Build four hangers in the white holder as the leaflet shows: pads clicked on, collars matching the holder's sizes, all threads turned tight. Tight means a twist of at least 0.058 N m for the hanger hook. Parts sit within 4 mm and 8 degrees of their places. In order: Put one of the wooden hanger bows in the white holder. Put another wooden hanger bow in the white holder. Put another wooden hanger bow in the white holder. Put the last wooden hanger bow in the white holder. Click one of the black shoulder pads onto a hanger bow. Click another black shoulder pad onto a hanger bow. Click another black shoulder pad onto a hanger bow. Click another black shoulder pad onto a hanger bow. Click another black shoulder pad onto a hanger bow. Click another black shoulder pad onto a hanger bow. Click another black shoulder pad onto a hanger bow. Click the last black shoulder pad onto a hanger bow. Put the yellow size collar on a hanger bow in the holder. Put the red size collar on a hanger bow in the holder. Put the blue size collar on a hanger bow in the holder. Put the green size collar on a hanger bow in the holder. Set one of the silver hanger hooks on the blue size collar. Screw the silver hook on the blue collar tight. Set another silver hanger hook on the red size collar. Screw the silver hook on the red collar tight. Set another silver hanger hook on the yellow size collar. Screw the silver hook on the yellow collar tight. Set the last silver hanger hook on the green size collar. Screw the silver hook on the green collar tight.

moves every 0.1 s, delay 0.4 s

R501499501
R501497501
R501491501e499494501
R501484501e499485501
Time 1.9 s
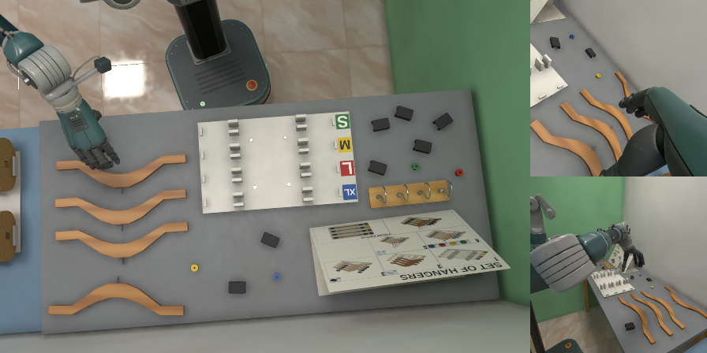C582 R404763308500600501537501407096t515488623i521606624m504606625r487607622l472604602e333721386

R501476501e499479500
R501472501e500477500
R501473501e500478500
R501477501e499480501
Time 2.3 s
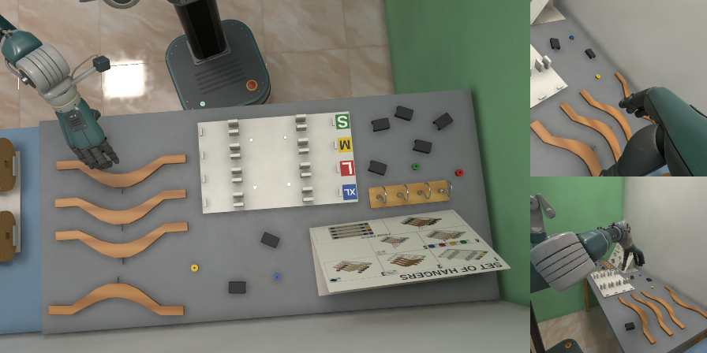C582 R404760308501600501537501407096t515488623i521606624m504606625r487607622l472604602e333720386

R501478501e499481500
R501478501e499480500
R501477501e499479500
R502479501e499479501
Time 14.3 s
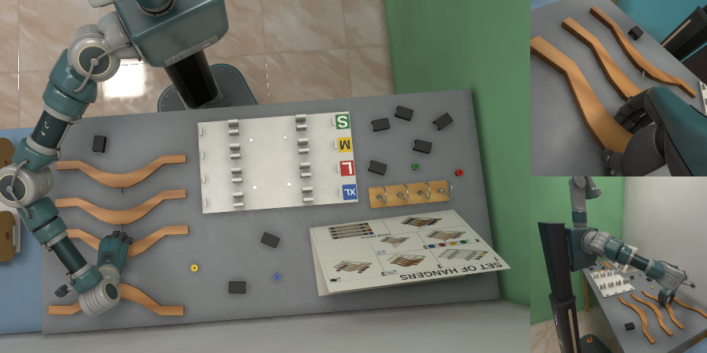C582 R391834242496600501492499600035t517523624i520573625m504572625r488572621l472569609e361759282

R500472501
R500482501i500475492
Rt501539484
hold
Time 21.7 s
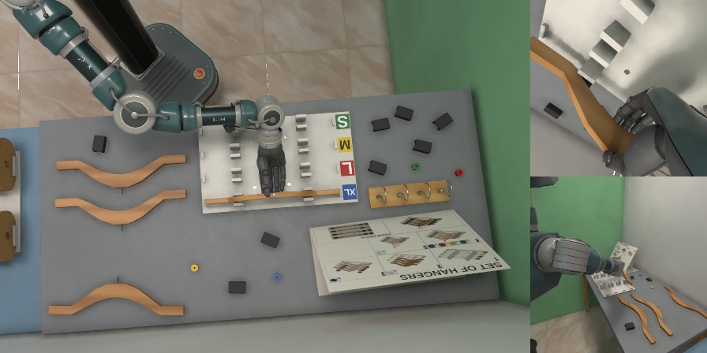C582 R498812283508504400498600504035t514523624i521573625m504572625r488573622l472569609e419766326

R498506501500500497500
R499506501
R499504501500500498500
R499502501
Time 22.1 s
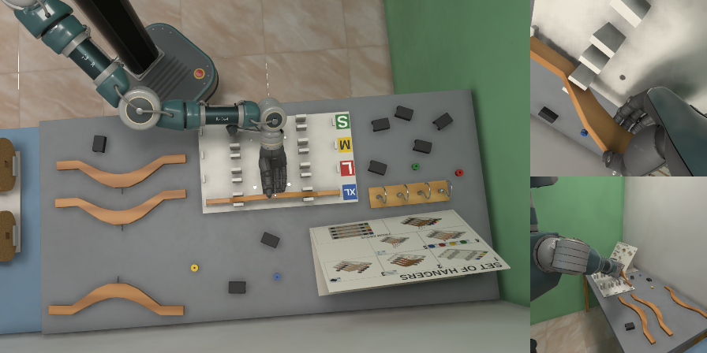C582 R499816283508504400498600504035t515523624i521573625m504572625r487573622l472569609e421767329

Rt502540484i500477493m500490497r500493498
Rt502539484
Ri499478494r500494498
Rt501530490i499484496m500493498r500496499
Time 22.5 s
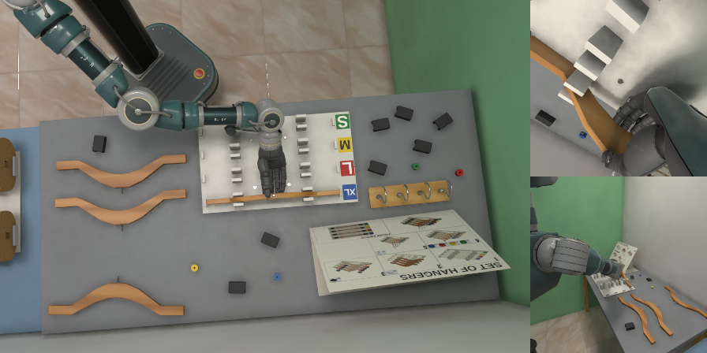C582 R498818283508504400502600504035t515522624i521572625m505571625r487572622l472569609e420769329

Rt500511498i500495499m500498499r500499500
Rt501500500i501501500m500501500r500501500l500501500
Rt500499500i501502500m500502500r500502500l500502500
Ri500503500m500503500r500503500l500503500
Rt500499500i500503500m500503500r500503500l500503500
Rt500496499i500506500m500506500r500506500l500507500
Rt500491499i500510500m500509500r500510500l501510500
Rt500492500i500507500m500507500r500507500
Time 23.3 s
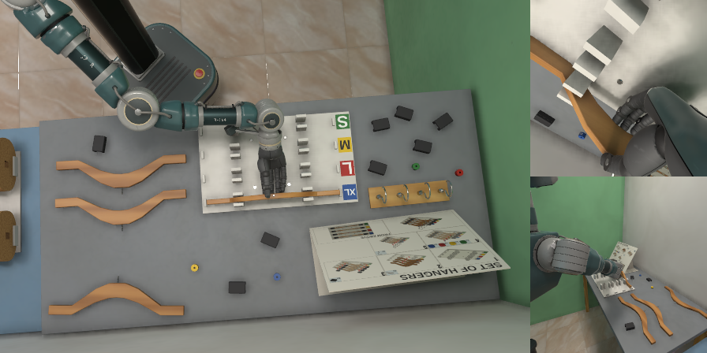C582 R498818283508504400502600504040t516518624i522573625m505572625r487573621l472570609e420769328

Rt500496500i499503500l500506500
Rt500500501l499504500
Rt500502500
hold
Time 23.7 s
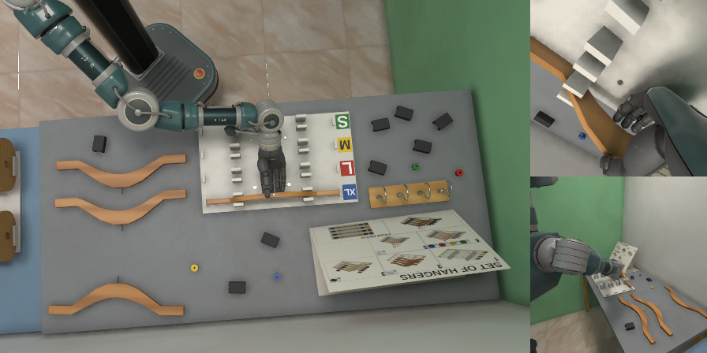C582 R498819283508504400501600505050t515514624i522579625m504579625r487580621l473577609e419769328

hold
R500499503
R499499506
R499498511
R498494516
R498487518
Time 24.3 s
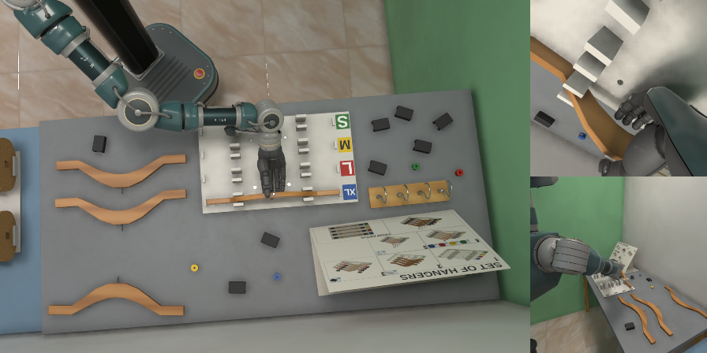C582 R498819283508504400501600504057t515511624i521583625m504582625r487583621l472584609e419769328

R497475513501503500500e500488493
R495463505503506500500e502482490
R492456497504509500500
R488457492506512500500
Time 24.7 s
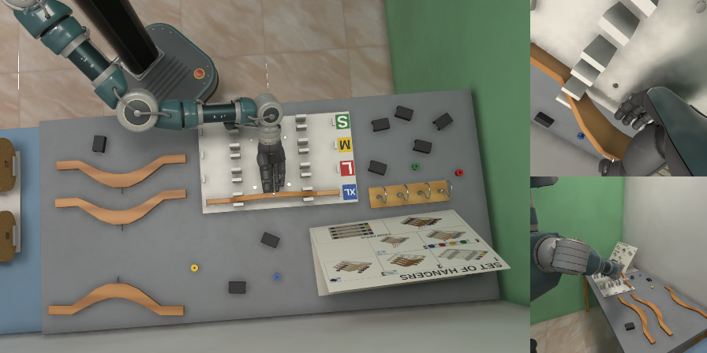C582 R498817288509504400501600505057t515511624i521583625m504582625r487583621l472584609e419769328

R485468489507516500500
R484481488508517499500
R483492488508518499500
R482497487508518498500
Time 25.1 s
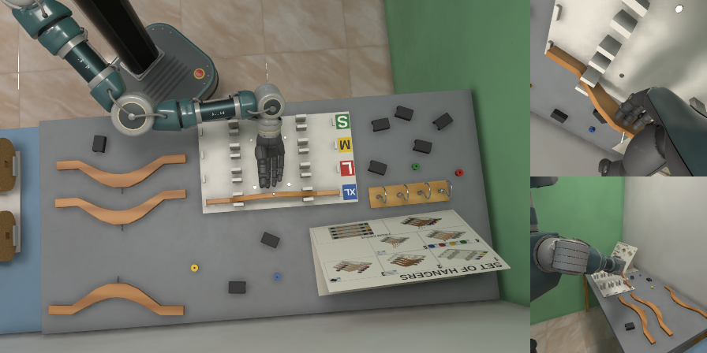C582 R494803289499509400502600509057t515511624i521582625m504582625r487583621l472584609e419764324

R482500487508518498500
R482501486508518497500
R482502486508518496500
R481502486507519496500
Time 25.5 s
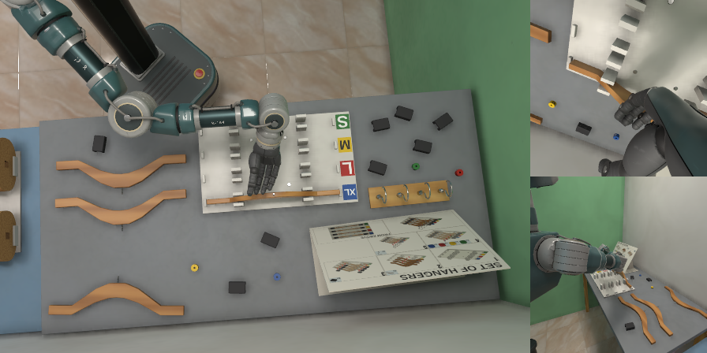C582 R487796283475521405506598520057t515511624i521582625m504582625r487583621l472584609e420758322

R481502485507519496500
R481502486507518495500
R481502486506518494500
R481502485506518494500
